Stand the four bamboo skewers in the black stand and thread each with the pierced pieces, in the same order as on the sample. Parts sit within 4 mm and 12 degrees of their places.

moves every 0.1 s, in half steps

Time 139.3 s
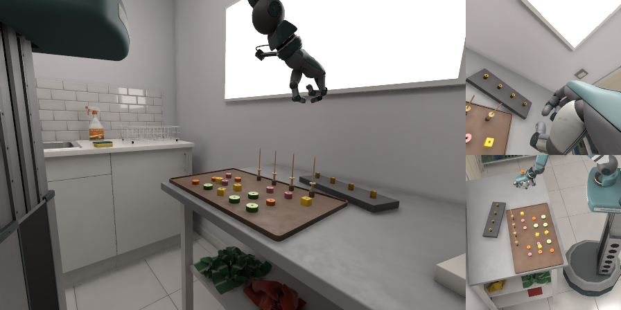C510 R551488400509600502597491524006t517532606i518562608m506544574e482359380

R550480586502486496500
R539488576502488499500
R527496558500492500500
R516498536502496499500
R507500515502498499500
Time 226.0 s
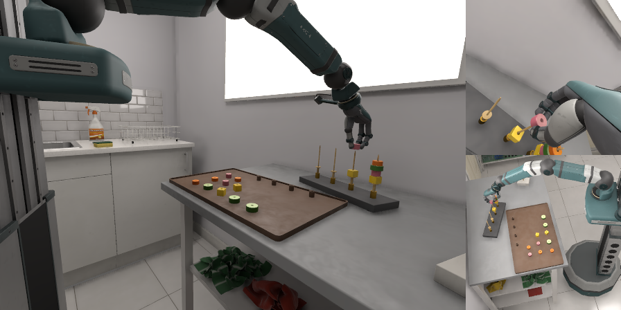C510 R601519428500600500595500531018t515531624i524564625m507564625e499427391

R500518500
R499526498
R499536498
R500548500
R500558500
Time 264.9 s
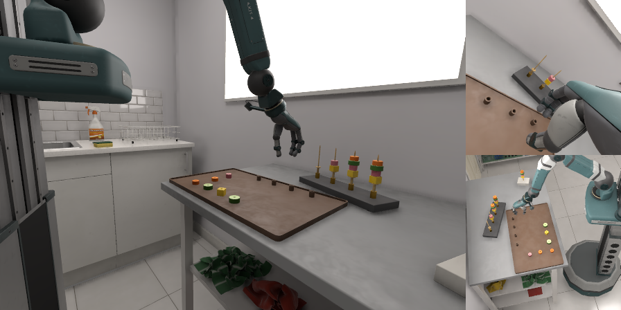C510 R540526422501600500592499540040t515519624i524574625m507574626e482393393

R408542457
R409544458
R412546459
R412548459
R415548459
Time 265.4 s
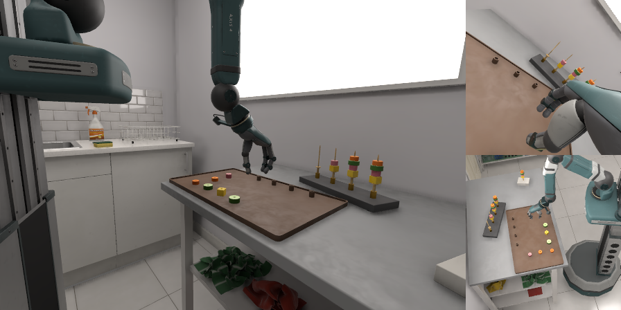C510 R516538411500600500592500540040t515519624i524574625m507574626e484397393

R420548462500502500500
R431544466
R448534475
R467522485
R485512494
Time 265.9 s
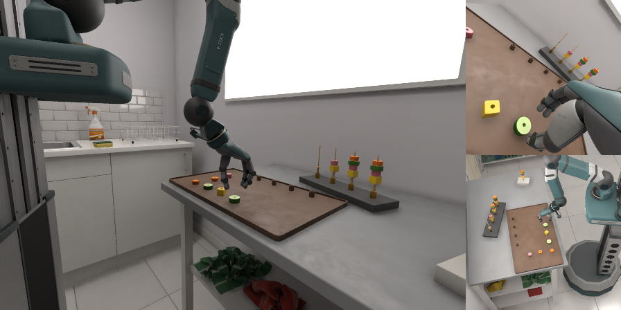C510 R502547405501600500592499540040t515519624i524574625m507574626e490407395

hold
hold
R501510507498498501500
R500522513498496501500
R500534513500496500500
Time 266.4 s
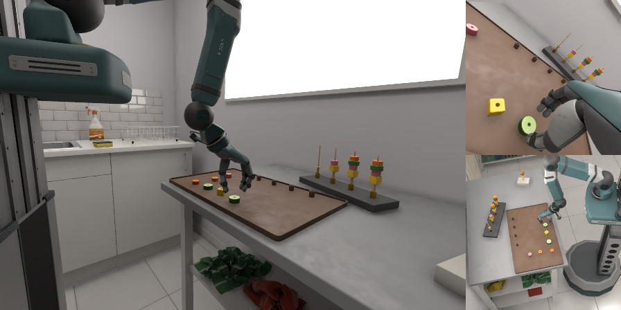C510 R502550406500600500591500541040t515519624i524574625m507574626e490410397

R499540508t500507500i500495500m500494499
R500536503
R500526500i500495500m500494500
R501514502t500505500i500495500m500495500
R498506501t500500499i500495500m500501500
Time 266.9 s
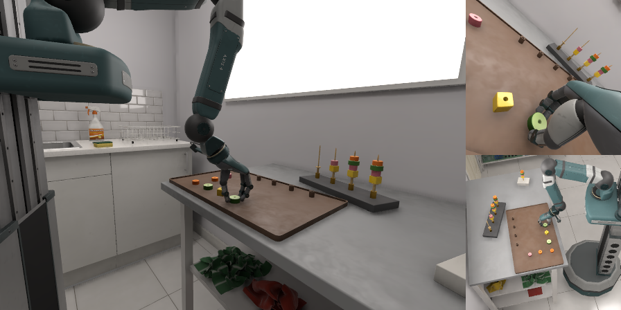C510 R502557407500600500591500542028t515525625i524568626m507568626e493418399

Rt500503499i500499499m500499499
R500502500t501508498i499499499m500497499
Rt501507499m500497499
Rt501505500m500498500
R500498500
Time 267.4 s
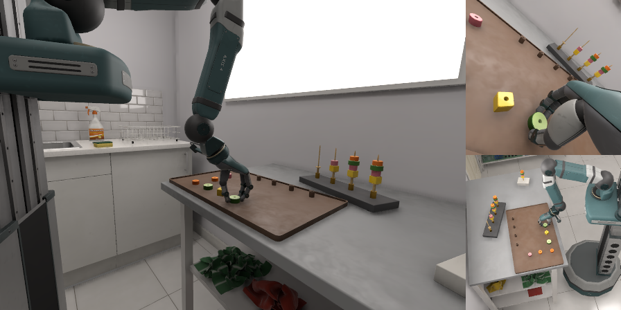C510 R501558407500600500591500542028t515525624i524568625m507568625e493419399

R500490500
R503480500t500504499
R515472506
R533466515
R553458524
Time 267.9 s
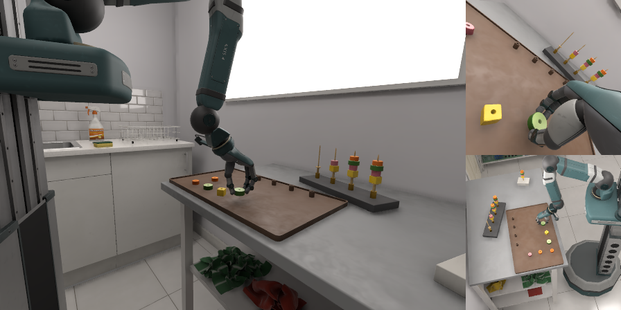C510 R506551409500600500591500542028t515525624i524569625m507568626e491412398

R569450531
R579446533
R583446535
R586448535
R587448537500502500500
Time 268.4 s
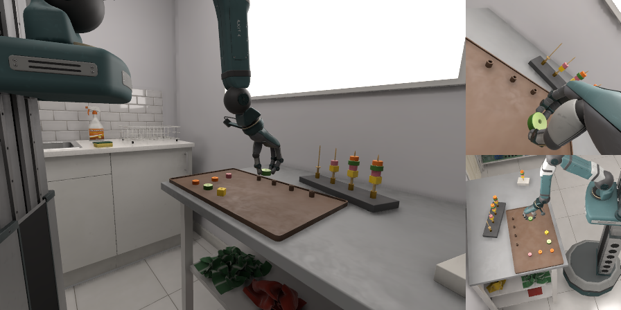C510 R528537418500600500591500542028t515525624i524569625m507568626e485399395

R589448539
R589450539
R587454537
R587454537
R589456539
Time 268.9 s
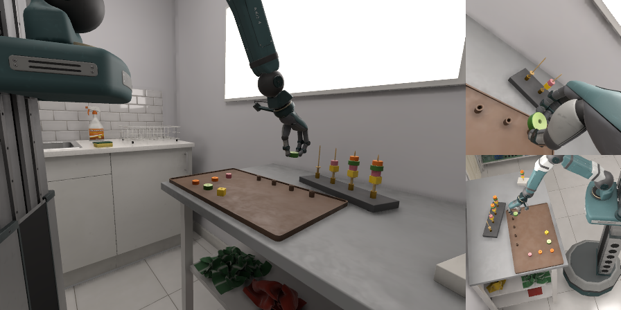C510 R552524429499600500591501541028t515525624i524569625m507568626e484397394

R590458537
R591460539
R591462539
R593464540
R594468539t500505499m499497499
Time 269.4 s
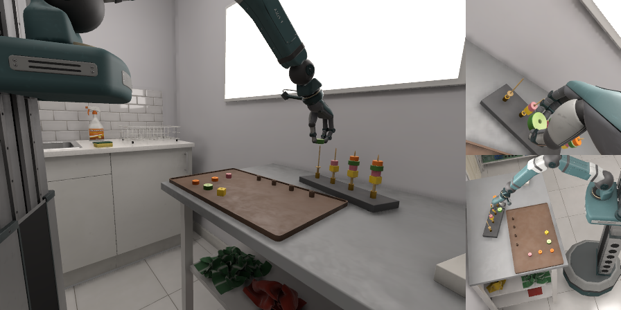C510 R577514439499600500591501541028t515525624i524569625m507568626e488405396

R589476539
R580484535t500506499i500497500m500496499
R562492525
R541496515t500507499
R520498509
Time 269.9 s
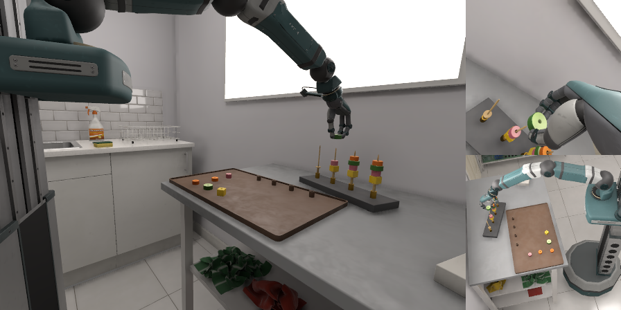C510 R594511446499600499591501541027t515526624i524568626m507568626e495423398

hold
hold
hold
R503516500
R501532502
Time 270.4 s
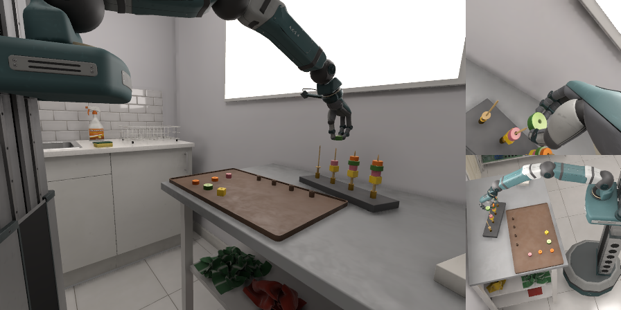C510 R594513447500600500591500541027t515526625i524568626m507568626e495425399

R500536500
R500532500
R500526500
R500524500
R500532500
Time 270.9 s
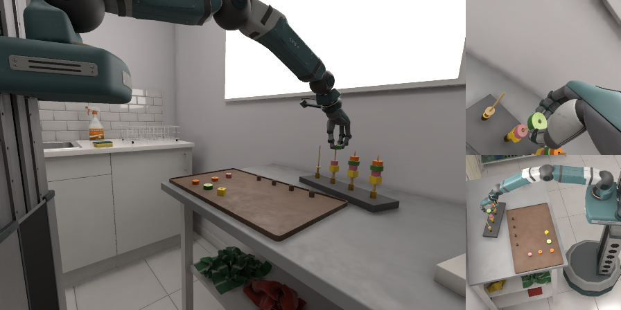C510 R594521447500600500591500541027t515526625i524568626m507568626e496431399

R500544500
R500546500
R499542498t500505499m500497499
R500524500t500502500i500499500m500499500
R500510500t500499500i500501500m500501500
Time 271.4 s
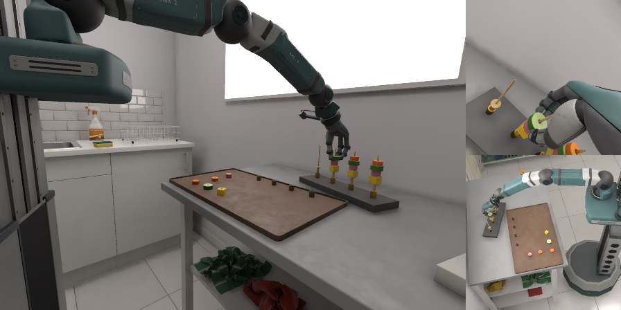C510 R594531447500600500591500541028t515525625i524569626m507568626e497439399

Rt500497500i500503500m500503500
Rt500495500i500506500m500505500
Rt500494500i500506500m500506500
Rt500496500i500503500m500504500
Rt500499500m500501500
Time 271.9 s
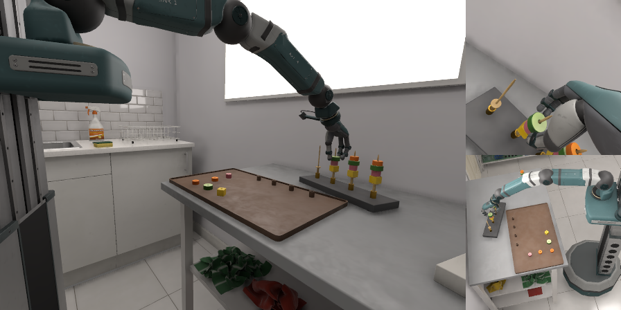C510 R594531447500600500591500541041t515519625i524575626m507574626e497439399

R500496500
R500482500i500499500
R500464500
R497442500
R493432501t501503499i500498499m500498499
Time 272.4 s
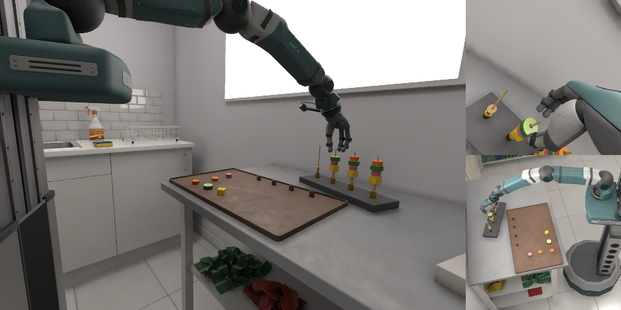C510 R594522447500600500591500541039t515520625i524574626m507574626e496433399

R471442503500498500500t501507499i499497499m500497499
R445458506500496500500t500501500i500499500m500499500
R418478510498494501500t500503500i500498500m500498500
R399494513498492501500t500505499i500497500m500497499
R392506514498490501500t500502500i500499500m500499500
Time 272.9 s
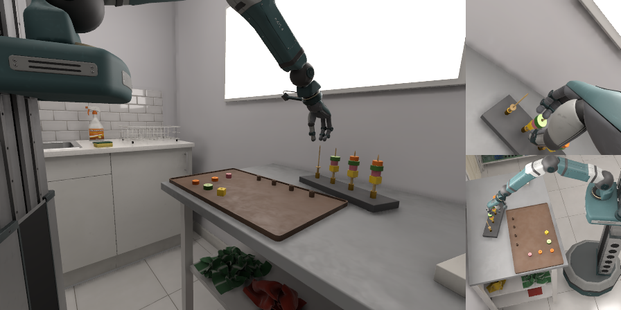C510 R575514449501600500589499546029t515526624i524570625m507570625e489410400

R391516515498490501500t500498500
R392524514500490503500
R392528514500488503500
R393530515498488501500
R393532515500488500500
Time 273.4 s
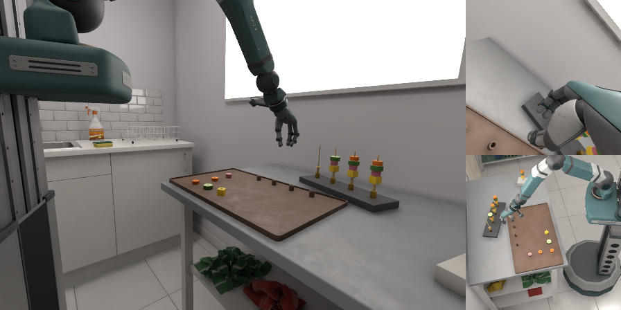C510 R546521453501600500583499555033t515523624i524571625m507571625e480399404

R392534516500486500500
R393536515498486501500
R396538515500486503500
R396540515500486503500
R396542515500484500500
